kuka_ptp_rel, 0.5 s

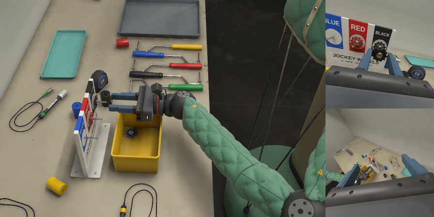R joints 41 71 -16 140 -109 57 30, 622 -270 1368, 74 53 -40, 57 -82 -3, 110. L joints 48 40 -87 114 -45 -61 -80, 754 41 946, 96 -26 0, -26 -96 -1, 40. Torso joints 789. Camera 782 883 1762, -15 -69 -71, -98 21 0

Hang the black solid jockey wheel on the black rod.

L: PTP_REL {A1 0.25, A2 -0.28, A3 0.17, A4 -0.63, A5 0.26, A6 0.40, A7 0.08}
L: GRIP(0.5)
